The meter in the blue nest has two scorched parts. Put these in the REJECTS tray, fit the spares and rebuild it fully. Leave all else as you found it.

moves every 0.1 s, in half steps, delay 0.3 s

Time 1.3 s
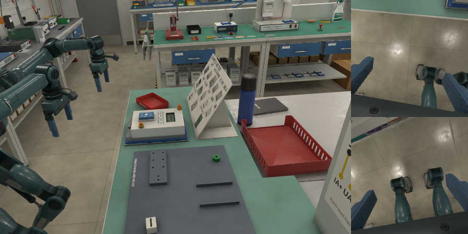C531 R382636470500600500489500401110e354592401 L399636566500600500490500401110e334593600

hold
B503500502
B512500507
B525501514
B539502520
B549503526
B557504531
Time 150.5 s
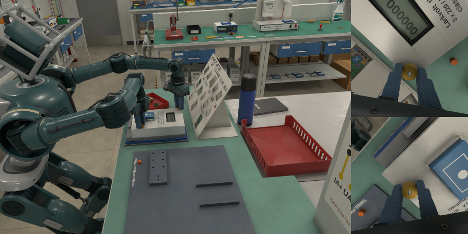C531 R451660503500600500555500583023e444599428 L494658541501600500447500585023e424607567

R506500498498506498508 L500502500500504502508
R502502500
hold
R498500500500492500500 L500500500502492500500
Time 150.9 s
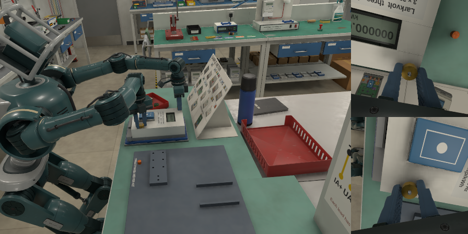C531 R452659503500600500589500546029e443597429 L494658541501600500495500600027e424607567

R500500500500454500500 L500500500502456500500
R500500500500414500500 L500500500500414498500e500494502
R500500500500392500500 L500500500498392498500
R500500500500388500500 L500500500498388500500
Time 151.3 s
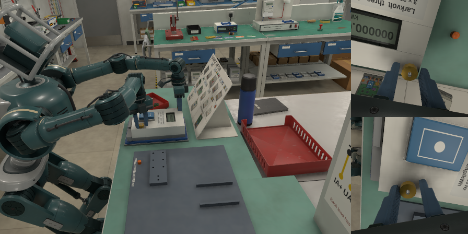C531 R452660503501600500588500547031e443597429 L494659541500600500493500600031e424608567

R500500500500388500500 L500500500498388500500e500492498
R500500500500388500500 L500500500500388500500
R500500500500388500500 L500498500500388500500
R500500500500386500500e502508498 L500500500500388500500
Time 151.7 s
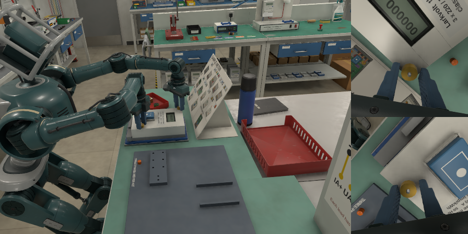C531 R452660503501600500538500593031e444600429 L494659541501600500431500573031e424607567

R500500500500386500500 L500502500498386500500
R500500500500388500500 L500500500498386500500e498490498
R500502500500388500500 L500500500498388500500
R500500500500388500500 L500498500500388500500
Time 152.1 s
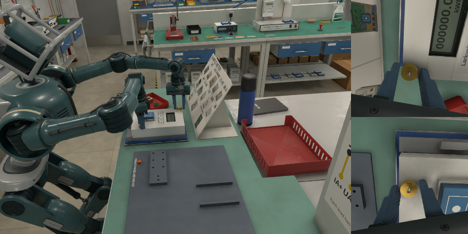C531 R452660503501600500459500591031e445603428 L494659541501600501400501501031e424606567

R500498500500388500500 L500498500500388500500
R500500500500388500500 L500500500500388500500e498492496
R500500500500388500500 L500500500498388500500
R500500500500388500500 L500500500498388500500
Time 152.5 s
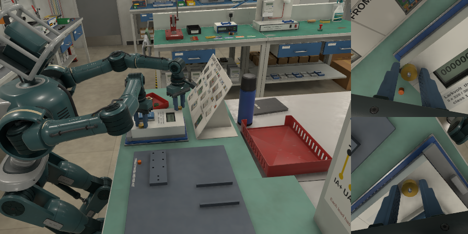C531 R452660503501600500406501534031e446606428 L494659541501600501430501428031e423605566

R500500500500388500500 L500500502498388500500
R500500500500388500500 L500502500500388500500e498490496
R500500500500388500500 L500500500500388500500
R500502500500388500500 L500498500500388500500
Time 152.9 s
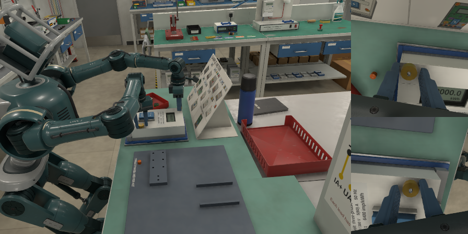C531 R452660503501600500411501455031e446608428 L494659541501600500504500400031e423604566

R500502500500388500500 L500500500498388498500
R500500500500390500500e500500502 L500500500498390498500e498490500
R500498500500388500500 L500500500498388500500
R500498500500388500500 L500498500498388500500
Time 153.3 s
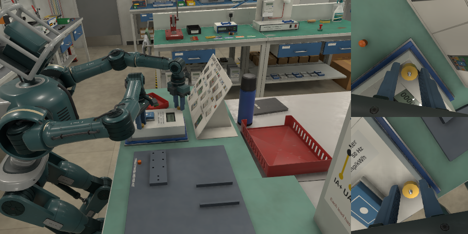C531 R452660503500600500471500404031e446610428 L494659541500600501575500434031e423602565

R500500500500388500500 L500500500500388500500e498490494
R500502500500396498500 L500500500500396500500
R500500500500432498500 L502500500500434500500
L500500500500474500500
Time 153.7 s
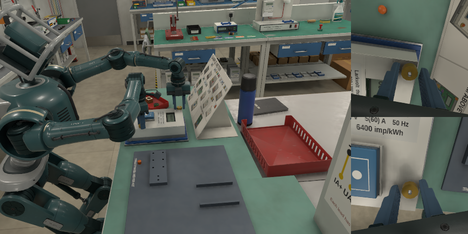C531 R452660503500600500548500412031e446611428 L494659541501600500600499508031e423601565

hold
R500500500500500500469 L500500500500500500469
hold
hold
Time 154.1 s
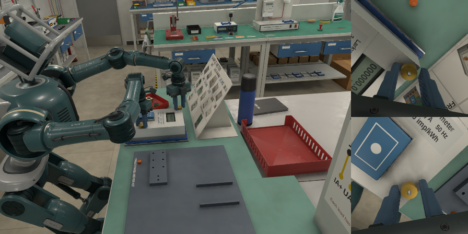C531 R452660503501600500584499447031e446612428 L494659541500600501584499555031e423600564

hold
hold
hold
R502500500500546500500 L500500500500544500500
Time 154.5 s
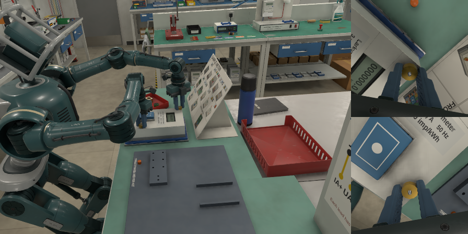C531 R452660503501600500585500447024e446612428 L494659541500600501584499555023e423600564

R502500500500590500500 L500500500500590500500
R500500500500610500500 L500500500500612500500e500502504
R500500500500612500500 L500500500500612500500
R500500500500612502500 L500500500502612500500
R500500502500612502500 L500500500502612500500
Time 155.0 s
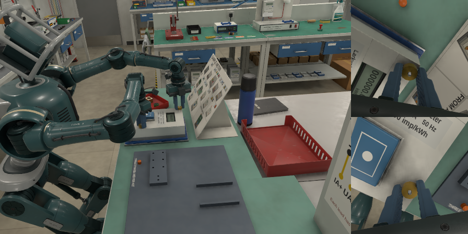C531 R452660503501600500565500424023e446612428 L494659541500600501596499527023e423601564

R500500502500612500500 L500500500500612500500e500504502
R500500502500612500500e498486500 L500500500500612500500
R500500504500612500500 L500500500502612500500
R500500504500612500500 L500500500502612500500
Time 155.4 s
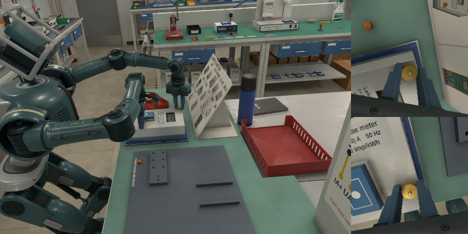C531 R452660502500600500489500401023e446611428 L494659541501600501586500449023e423602565

R500500504502612500500 L500500500502612502500
R502500506502612498500 L500500500502612502500e502504496
R502500506502612498500 L500500500502612500500
R502500506502612498500 L500500500502612500500
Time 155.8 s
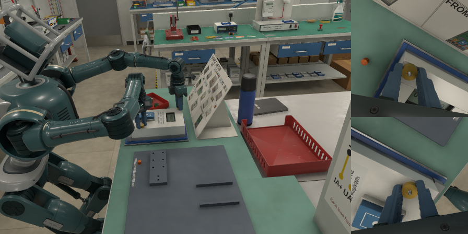C531 R452660502500600499421500438023e446608428 L494659541501600500523500403023e423603566

R504500506502612498500 L500500500502612500500e500504500
R504500506500614498500 L500500500502614500500
R504500506500614498500e496480502 L500500500502614500500
R506500506502614498500 L500500500502612500500
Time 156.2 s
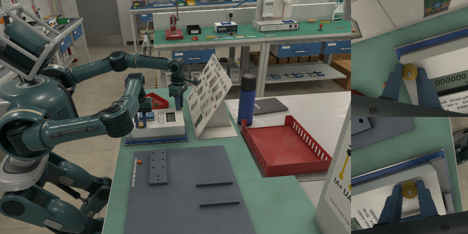C531 R451660502500600500401500514023e446606428 L494659541501600500446501416023e423605566

R506500504502612496500 L500500500502610500500e500500500
R506500504500612496500 L500500500502612500500
R506500504500612498500 L500500500502614500500
R506500502500612498500 L500500500500612500500e500502502
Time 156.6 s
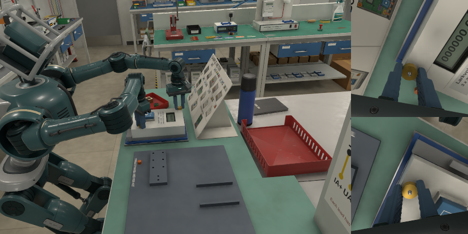C531 R451660502499600499442500581023e445603428 L494659541501600500402501481023e424606566

R506500502500612498500 L500500500500612500500
R506500502500614498500 L500500500502614500500
R506500500500612498500 L500500500502612500500
R506500500498604498500 L500500500502604500500e500498500
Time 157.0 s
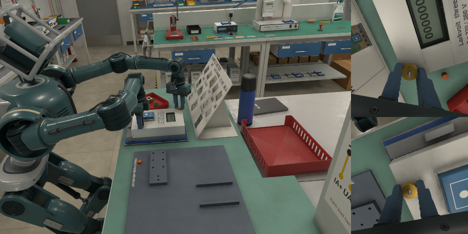C531 R451660502500600500518500598023e444601428 L494659541501600500418500557023e424607567

R506500500498568498500 L500502500500566502500
R506502500500528498510 L500502500500526502510
R504502498500504498508 L500502500502504500508
hold
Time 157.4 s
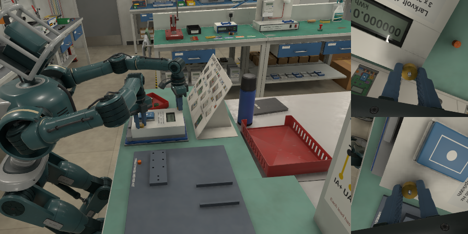C531 R451660503500600500582500557023e444598429 L494659541501600500483500599023e424608567

L500500500500500500500
R500498500500492500500 L500500500500492500500
R500500500500456500500 L500500500500456500500
R500500500500414500500 L500500500500414500500
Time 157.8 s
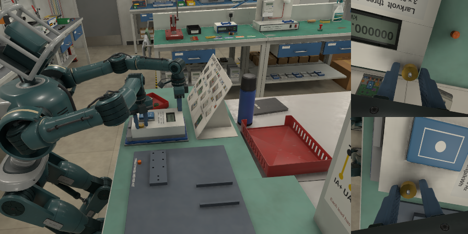C531 R452660503501600500589499546031e443597429 L494659541501600501495499600031e424607567

R500500500500392500500 L500500500498392500500e500492498
R502500500500388500500 L500500500498388500500
R500500500500388500500 L500498500500388500500
R500500502500388500500 L500500500500388500500
